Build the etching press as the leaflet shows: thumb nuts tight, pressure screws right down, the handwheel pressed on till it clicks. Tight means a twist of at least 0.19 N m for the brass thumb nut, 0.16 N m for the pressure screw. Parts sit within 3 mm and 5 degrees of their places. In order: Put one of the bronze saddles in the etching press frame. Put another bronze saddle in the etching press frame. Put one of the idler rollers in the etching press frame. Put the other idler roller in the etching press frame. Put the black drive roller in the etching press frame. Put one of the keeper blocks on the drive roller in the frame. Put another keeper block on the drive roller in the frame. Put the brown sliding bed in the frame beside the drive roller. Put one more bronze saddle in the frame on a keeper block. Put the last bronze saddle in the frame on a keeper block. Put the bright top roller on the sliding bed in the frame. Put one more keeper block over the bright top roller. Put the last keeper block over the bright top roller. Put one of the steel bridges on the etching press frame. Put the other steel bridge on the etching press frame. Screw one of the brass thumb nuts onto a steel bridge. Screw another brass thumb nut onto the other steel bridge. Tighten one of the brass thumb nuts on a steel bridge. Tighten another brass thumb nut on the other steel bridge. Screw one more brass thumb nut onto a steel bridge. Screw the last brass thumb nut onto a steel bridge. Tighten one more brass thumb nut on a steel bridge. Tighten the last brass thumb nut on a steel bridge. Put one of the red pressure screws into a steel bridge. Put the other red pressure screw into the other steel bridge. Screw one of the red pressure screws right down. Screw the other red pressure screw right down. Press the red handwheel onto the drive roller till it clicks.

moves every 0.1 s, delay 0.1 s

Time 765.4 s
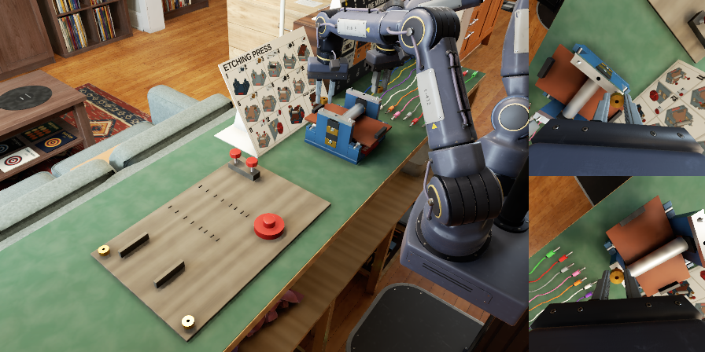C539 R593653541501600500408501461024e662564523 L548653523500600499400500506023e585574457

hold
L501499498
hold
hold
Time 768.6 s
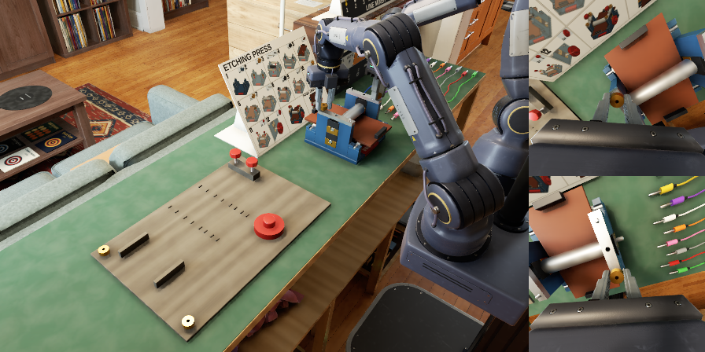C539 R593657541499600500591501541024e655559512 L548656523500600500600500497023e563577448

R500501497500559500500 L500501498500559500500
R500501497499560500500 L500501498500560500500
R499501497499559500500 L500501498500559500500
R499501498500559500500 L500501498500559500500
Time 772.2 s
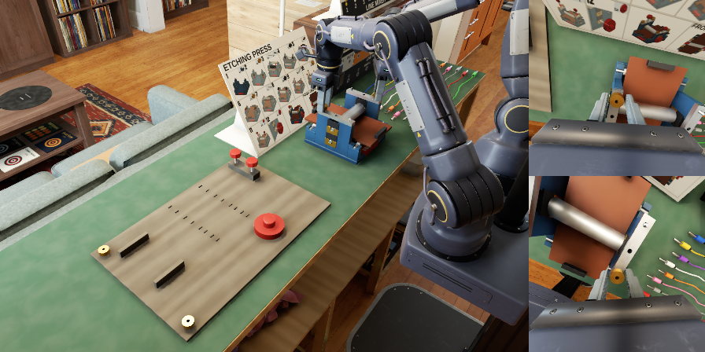C539 R593657541500600500489500599031e658561517 L548657523500600500534500594030e572575452

R500499499500441500500 L501500499500441500500
R500499499500440500500 L501499499500440500500
R501499499500441500500 L500499499500441501500
R501499498500440500500 L500499499500440501500
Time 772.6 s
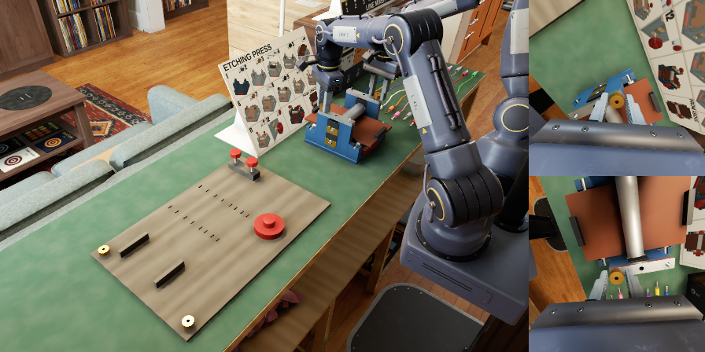C539 R593656541500600500416500555031e660563520 L548657523500600500449500586030e578574455

R500500499500440500500 L500500498500441500500
R500500499500440500500 L500499498501440500500
R500499499500445501470 L500499499500445500469
R501499499500466501500 L501499499500466500500
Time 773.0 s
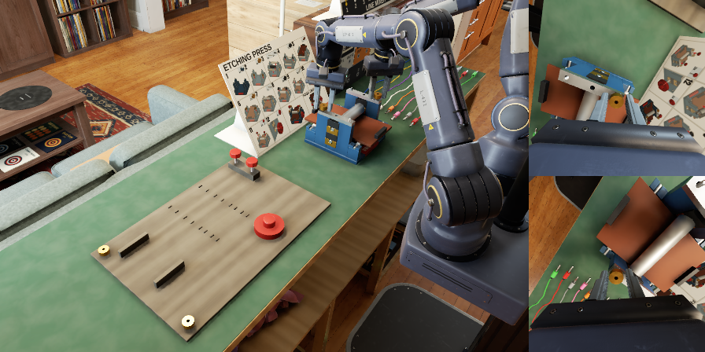C539 R593657541500600500404500472031e661564524 L548657523500600500401500517030e584575457

R501499499501488500500 L501500499500488500500
hold
R500499498500500500500 L500499498500500500500
hold
R500499498500504500500 L500499498500504500500
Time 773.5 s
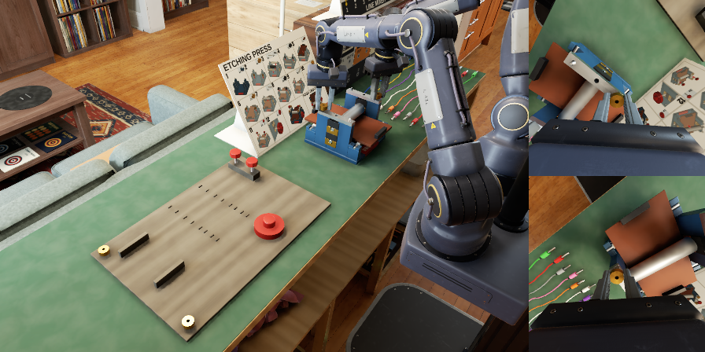C539 R593657541500600500408500461022e662564524 L548657523500600500400500506024e585575458

R500499498500525500500 L500499498500524500500
R500499498500547500500 L500500498500546500500
R500499498500557500500 L500500498500557500500
R500499498500558500500 L500500498500559500500
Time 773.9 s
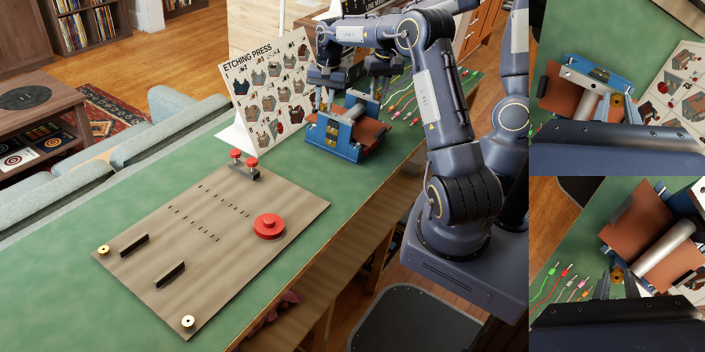C539 R593657541500600500400500507022e661563522 L548657523500600500413500550024e581574456

R500499498500559500500 L500500498500560500500
R500499498500561500500 L500500498500561500500
R500499498500560500500 L500500499500560500500
R500499498500559500500 L500500499500559499500
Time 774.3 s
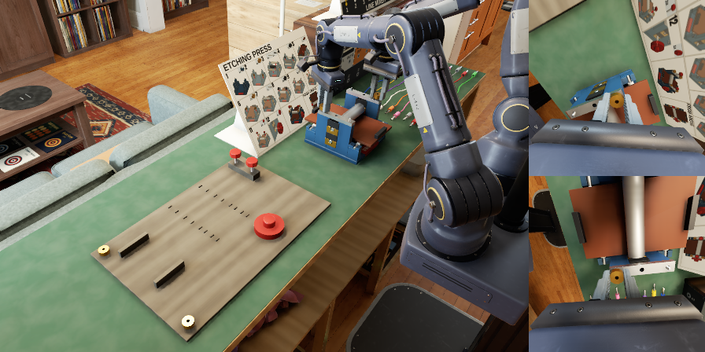C539 R593657541500600500441500581022e659562518 L548657523500600500483500599024e575574453

R500499498500560500500 L500500499500560499500
R500499498500560500500 L500500499500559500500
R500499498500561500500 L500500499500560500500
R500499498500559500500 L500500499500559500500
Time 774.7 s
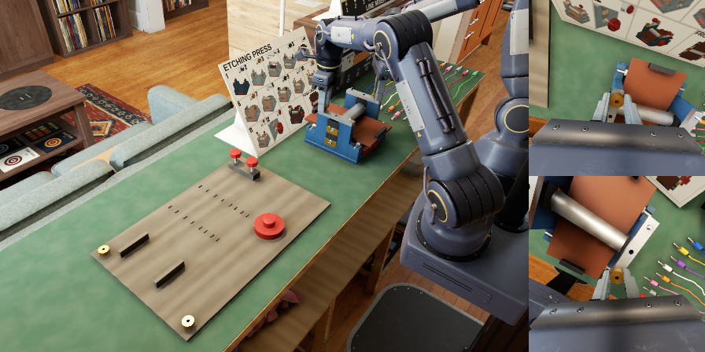C539 R593657541500600500526500597022e657560515 L548657523500600500566500575024e569575451

R500499498500559500500 L500500499500560500500
R500499498500560500500 L500500499500560500500
R500499498500560500500 L500500499500560500500
R500499498500559500500 L500500499500559500500
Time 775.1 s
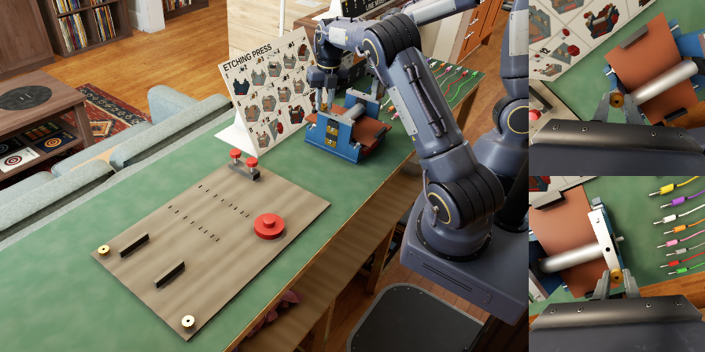C539 R593657541500600500591500541022e655559512 L548657523500600500600500496024e563577449

R500499498500559500500 L500500499500559500500
R500499498500561500500 L500500499500560500500
R500499498500559500500 L500500499500559500500
R500499498500560500500 L500500499500560500500
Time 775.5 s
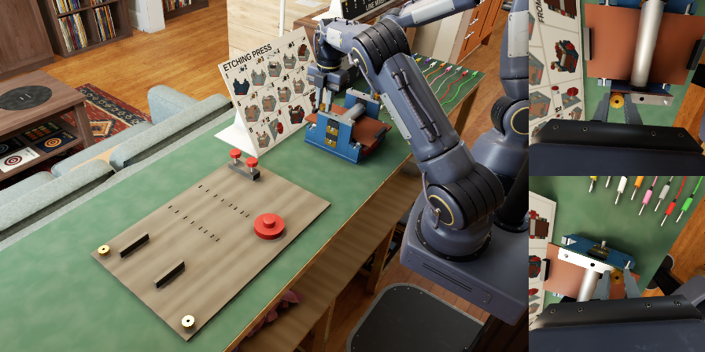C539 R593657541500600500590500456022e652558508 L548657523500600500561500421024e558580447

R500499498500560500500 L500500499500560500500
R500499498500559500500 L500500499500560500500
R500499498500559500500 L500500499500560500500
R500499498500556500500 L500500499500556500500
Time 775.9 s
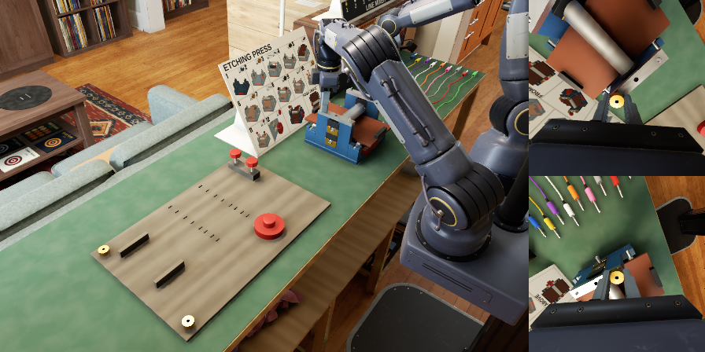C539 R593657541500600500524500403022e649557503 L548657523500600500477500403024e553583446

R500499498500536500500 L500500499500535500500
R500499498500514500500 L500500498500513500500
hold
hold
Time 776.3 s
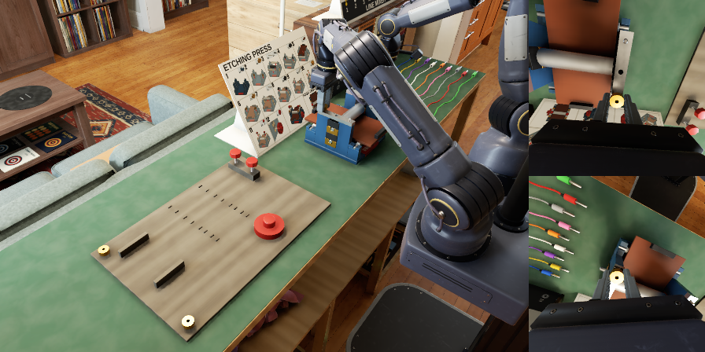C539 R593657541500600500480500402022e647557501 L548657523500600500439500421024e552584445

R500499498500499500515 L500500499499500500514
R500499498500499500508 L500500499500500500506
L500500499500500500500
hold
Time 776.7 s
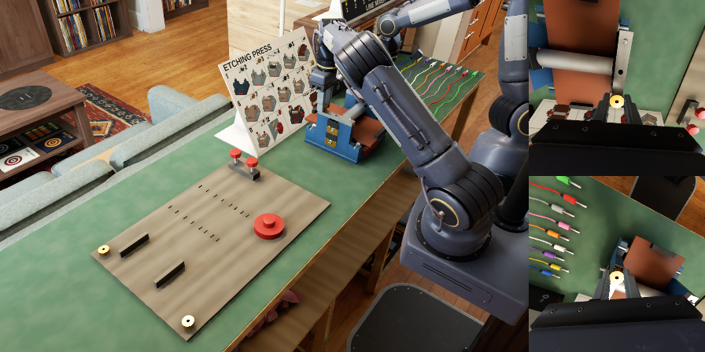C539 R593657541500600500480500402022e647557501 L548657523500600500439500421024e552584446

hold
hold
R501500500500496500500 L501499499500496500500
R501500500500476500500 L501499499500475500500
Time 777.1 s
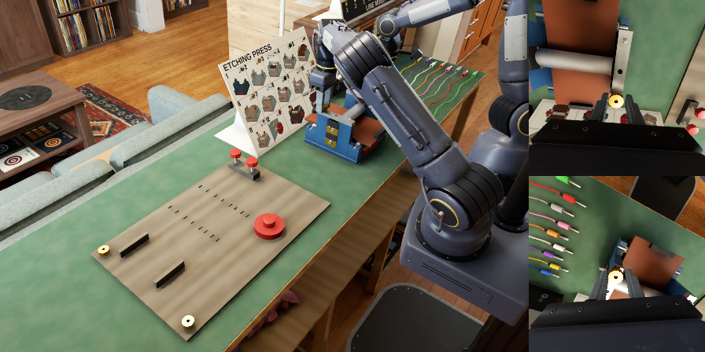C539 R592657541500600500483500401030e647557502 L548657523500600500441500419030e552584446

R501499499500453500500 L501499499500453500500
R501499499500443500500 L501499499500443500500
R501499499500440500500 L501499499500440500500e508495502
R500499499500440500500 L501499499500440501500
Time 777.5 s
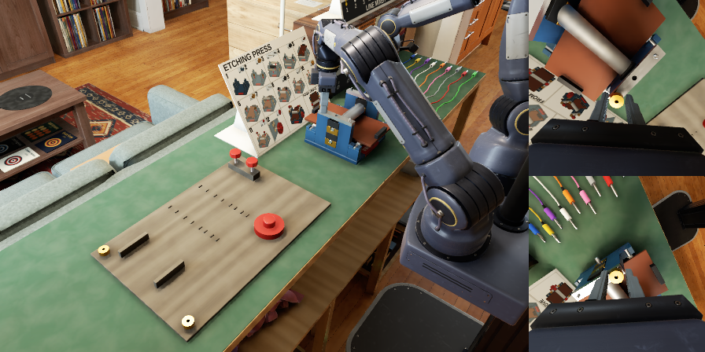C539 R593657541500600500556500417030e650558506 L548657523500600500514500401030e555582447

R500499499500440500500 L501499499500440500500
R501500499500441500500 L501499499500441500500
R501500499500441500500 L500499499500441500500
R501499499500441500500 L500499499500441500500
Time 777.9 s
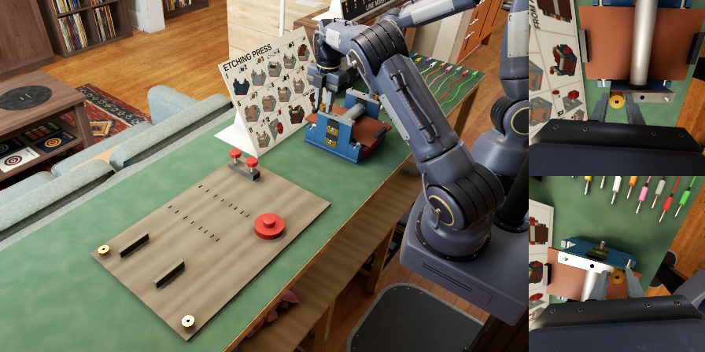C539 R593657541500600500600500490030e653559510 L548657523500600500585500447030e560579448

R500499499500440500500 L500499499500440500500
R500499499500439500500 L501499499500440500500
R501499499500440500500 L501499499500440500500
R501499499500440500500 L501499499500440500500
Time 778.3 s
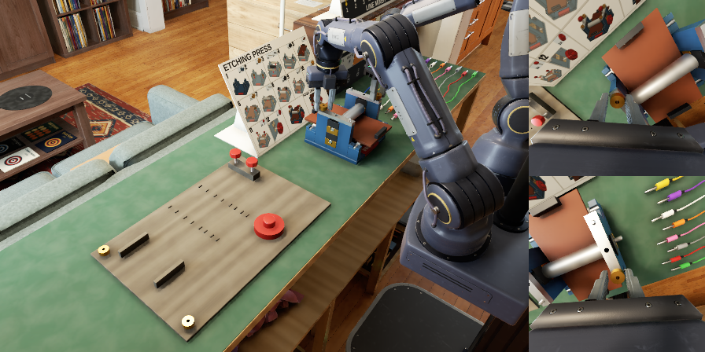C539 R593657541500600500570500571030e656560514 L548657523500600500595500532030e566576450

R501500499500440500500 L500499498500440500500
R500500499500440500500 L500499498500440500500
R500499499500440500500 L500499499500440500500
R500499499500440500500 L501500499500441500500
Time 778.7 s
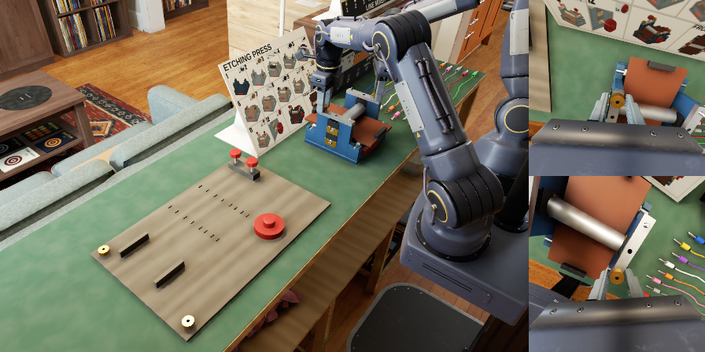C539 R593657541500600500489500599030e658561517 L548657523500600500534500594030e572575452

R500499499500441500500 L501500499500441500500
R500499498500441500500 L500499499500440500500
R501499499500440500500 L500499499500440500500
R501500499500440500500 L501499499500440500500
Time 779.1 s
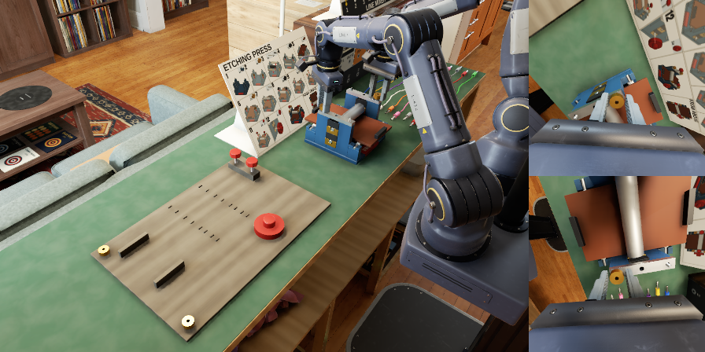C539 R593657541500600500416500554030e660563521 L548657523500600500449500586030e578574454

R500500499501441500500 L501500499500441500500
R500499498500441501500 L500499498500441500500
R500499498500444500470 L500499498500444500470
R501499499500465500500 L501499499500466500500
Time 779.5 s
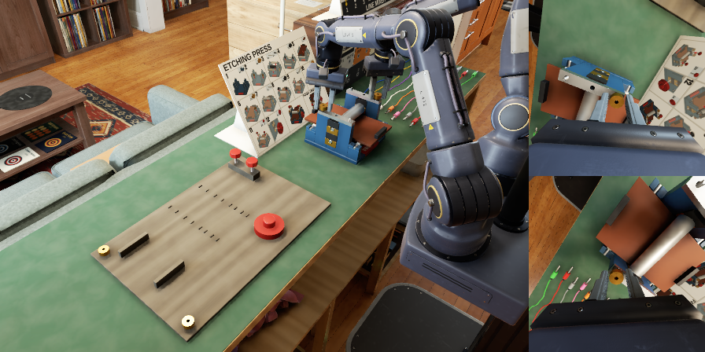C539 R593657541500600500404500473030e661564524 L548657523500600500402500518030e584574457

R500499499 L500500499500487501500
R500499499
L500499498500500500500
hold
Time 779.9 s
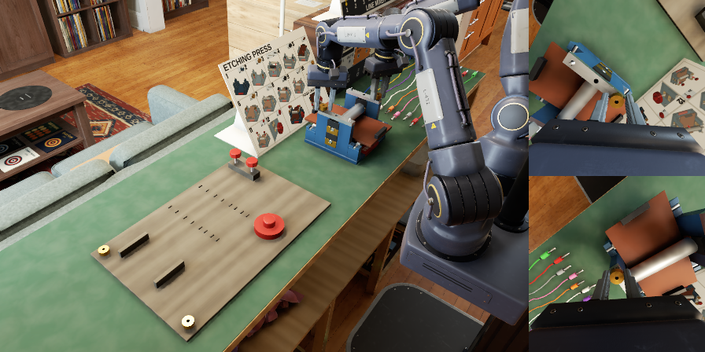C539 R593657541500600500408500462023e662565524 L548657523500600500400500506030e586575458

hold
hold
hold
hold
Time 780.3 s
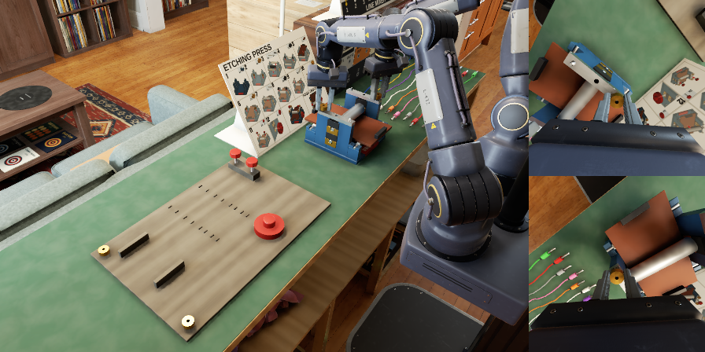C539 R593657541500600500408500462023e662565524 L548657523500600500400500506022e585575458

R500499499500504500500 L500500499500504500500
R500499499500524500500 L500500499500525500500
R500499499501546500500 L500500499500547500500
R500499498501557500500 L500500499500557500500
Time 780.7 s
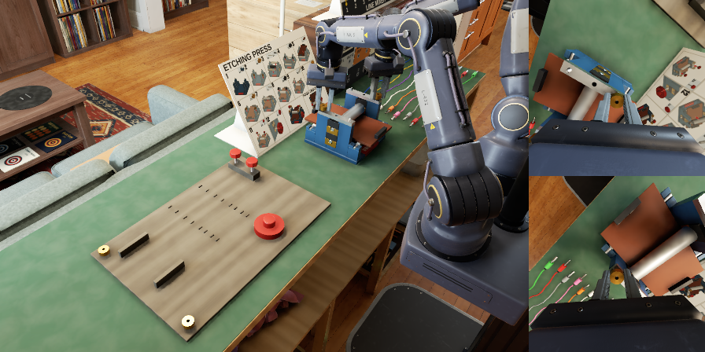C539 R593657541500600500400500495023e661564523 L548657523500600500408500540022e583574457

R500499498500560500500 L500500499500560500500
R500499498500559500500 L500500499500559500500
R500499499500559500500 L500500499500559500500
R500500499500560500500 L500500499500559499500
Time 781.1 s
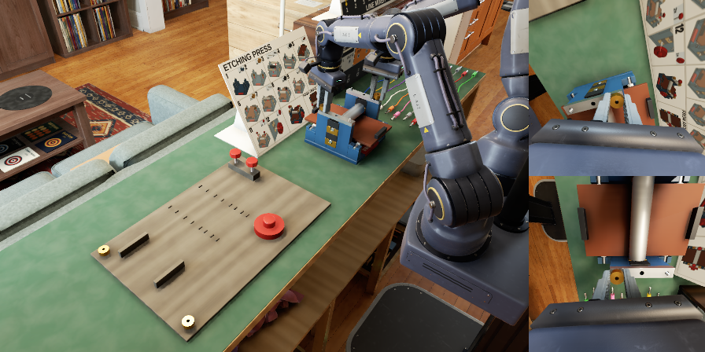C539 R593657541500600500433500574023e659562520 L548657523500600500473500596022e577574454

R501500499500560500500 L500500499500559499500
R501500499500559500500 L500500499500559500500
R501500498500560500500 L500500498500561500500
R501500498500559500500 L500500498500559500500
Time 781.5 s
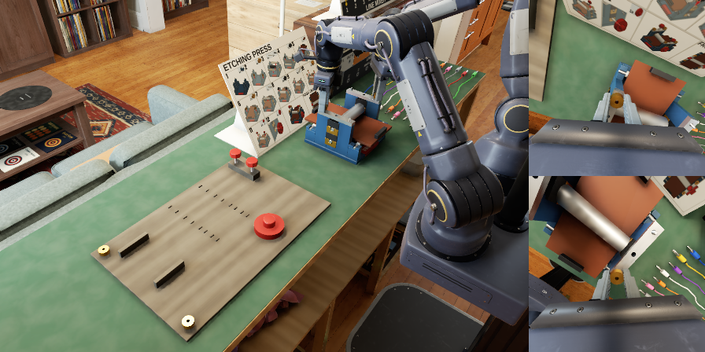C539 R593657541500600500514500599022e657561516 L548657523500600500557500582022e570575451

R501500498500560500500 L500500498500560500500
R501500498500561500500 L500500498500560500500
R501500498500560500500 L500500498500560500500
R501500498499559500500 L500500498500560500500
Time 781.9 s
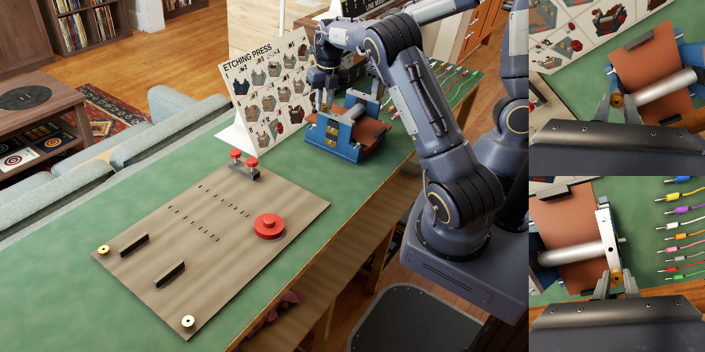C539 R593657541500600500586500551022e655560513 L548657523500600500600500508022e565577449

R500500497499560500500 L500500498500560500500
R500500497500560500500 L500500498500560500500
R500500497500560500500 L500500498500560500500
R500500497500559500500 L500500498500559500500
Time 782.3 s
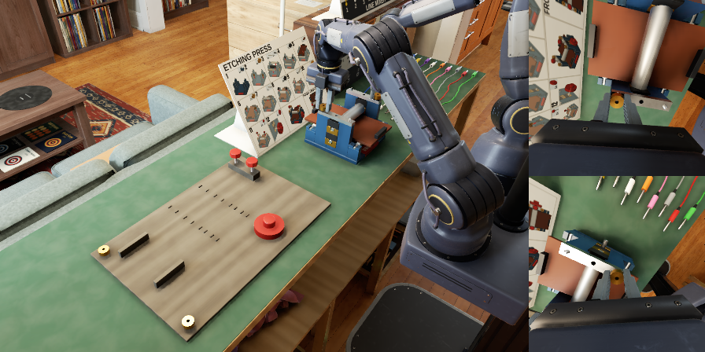C539 R593657541500600500594500466022e653559509 L548657523500600500569500427022e559579447

R500500497500559500500 L500500498500559500500
R499500497500560500500 L500500499500559500500
R499500498500560500500 L500500499500560500500
R499500498500559500500 L500500499500559500500
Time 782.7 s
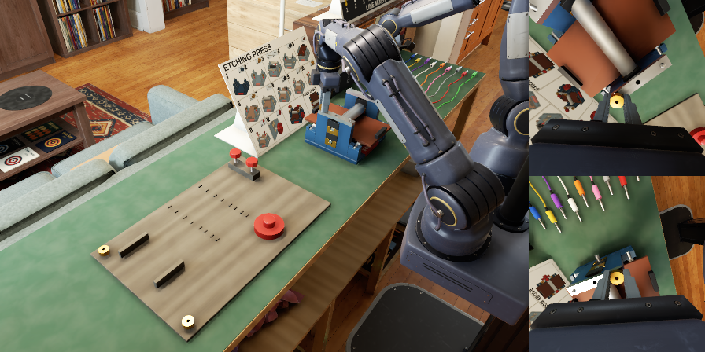C539 R593657541500600500533500406022e650558505 L548657523500600500488500401022e554582446

R499500498500555500500 L500500499500556500500
R499500498500534500500 L500500499500534500500
R499500498500513500500 L500500499500512500500
hold
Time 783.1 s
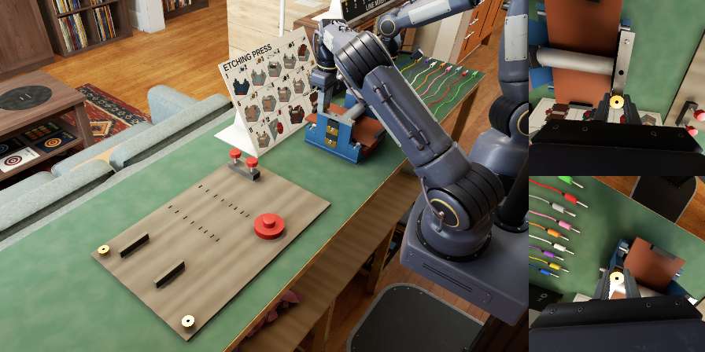C539 R593657541500600500480500402022e647557502 L548657523500600500440500420022e552585446

hold
R499500498500499500514 L500500499500500500515
R499500498500499500508 L500500499500500500508
hold
hold
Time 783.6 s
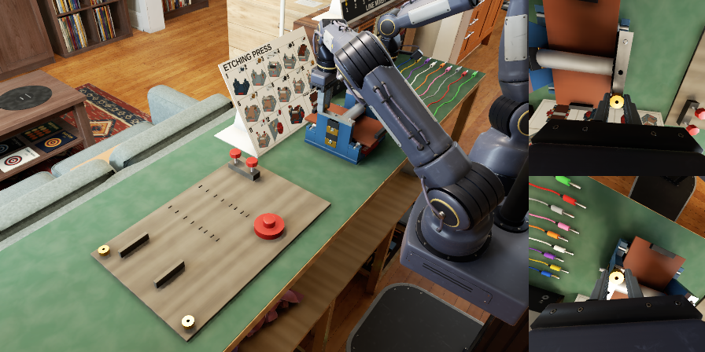C539 R593657541500600500480500402036e647557502 L548657523500600500439500421022e552585446

hold
hold
R501499499500496500500 L501499499500496500500
R501499499500475500500 L501499499500476500500
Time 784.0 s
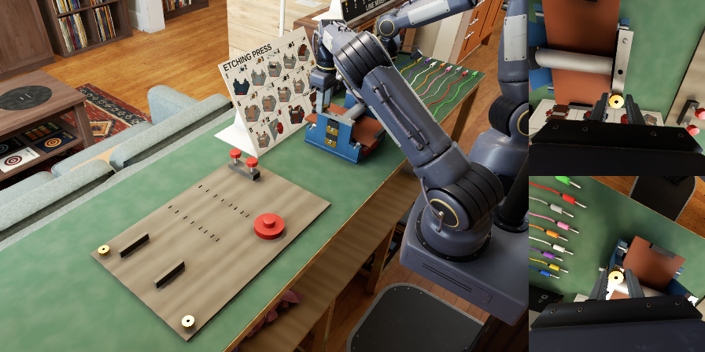C539 R593657541500600500483500401030e647557502 L548657523500600500441500419030e552585446

R501499500500453501500 L501499499500454500500
R501499499500442501500 L501499499500442500500e508495502
R501499499500440500500 L501499499500440500500
R500499499500441500500 L500499499500441500500
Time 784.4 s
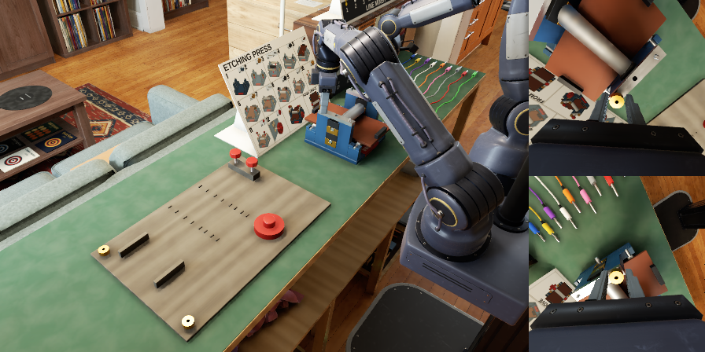C539 R593657541500600500556500417030e651558506 L548657523500600500513500401030e555582446

R500499499500440500500 L501499499500440500500
R501500499500440500500 L501499499500440500500
R501500499500441500500 L500499499500441500500
R500499499500441500500 L500499499500440500500
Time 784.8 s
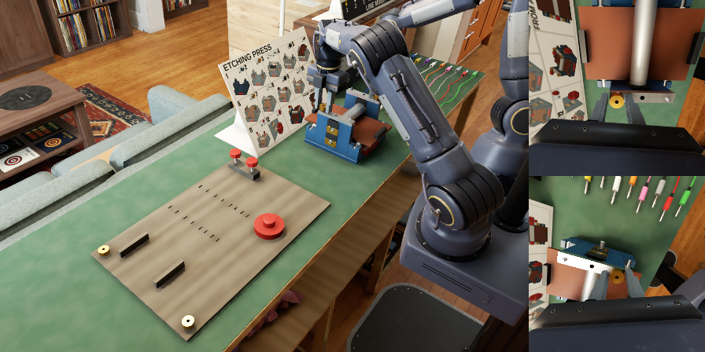C539 R593657541500600500600500491030e654559511 L548657523500600500585500447030e560579448

R500499499500440500500 L501499499500440500500
R500499499500440500500 L501499499500440500500
R501499499500441500500 L500499499500440500500
R501499499500441500500 L500499498500441500500
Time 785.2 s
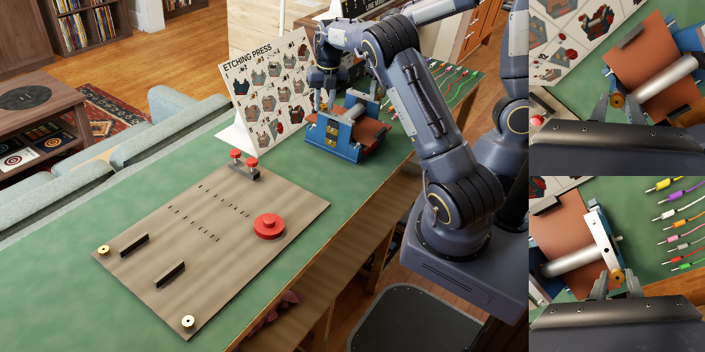C539 R593657541500600500570500571030e656560514 L548657523500600500594500533030e566576450

R500500499500440500500 L501499498500441500500
R500500499500439500500 L501500499500440500500
R500499499500440500500 L500500499500440500500
R501499499500441500500 L500499499500440500500
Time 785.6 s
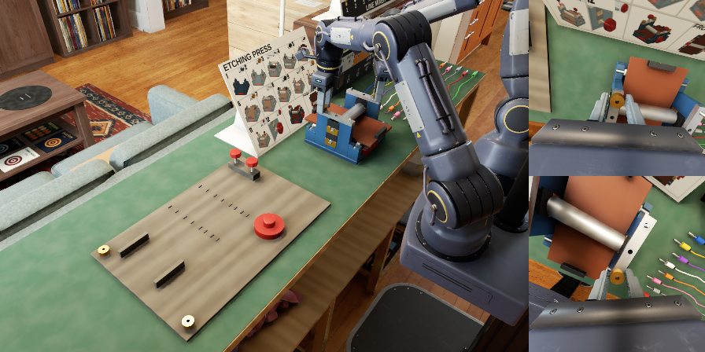C539 R593657541500600500490500599030e658562517 L548657523500600500535500594030e572575452

R500499499500440500500 L501499499500439500500
R500500499500440500500 L501499499500441500500
R500500499500440500500 L500500499500441500500
R501499498500441500500 L500500499500441500500
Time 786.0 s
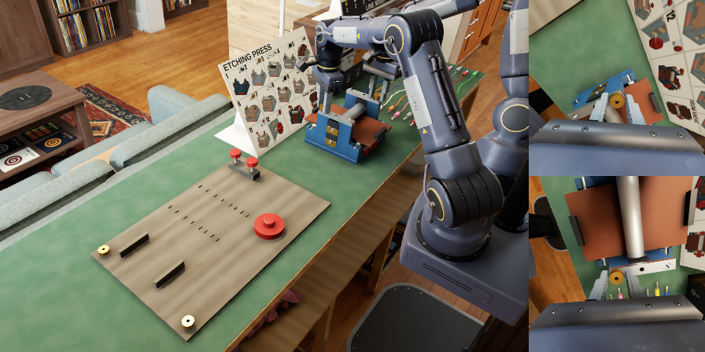C539 R593657541500600500417500555030e660563521 L548657523500600500450500586030e578574455

R501499498500440500500 L500499499500440500500
R500499499500442501500 L500499498500442501500
R500499499500446501470 L500499498500445501470
R500499499500464500500 L501499499500464500500
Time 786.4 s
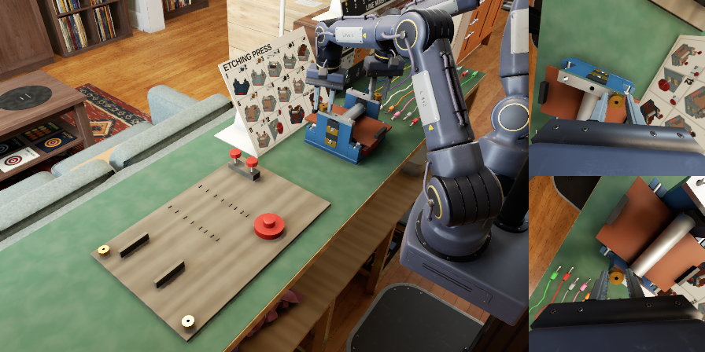C539 R593657541500600500404500472030e662565524 L548657523500600500401500517030e585575458

R500499498500487500500
hold
hold
hold
R500499498500504500500 L500500499501504500500
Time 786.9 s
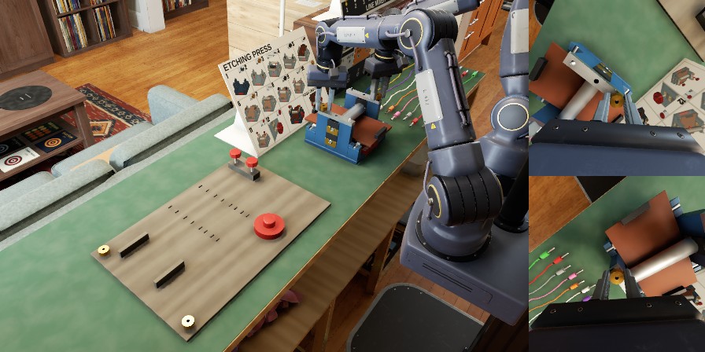C539 R593657541500600500408500461024e662565524 L548657523500600500400500507023e585575458

R500499498500525500500 L500500499500524500500
R500499498500547500500 L500500499500546500500
R500500498500558500500 L500500498500558500500
R500500498500559500500 L500500499501559500500
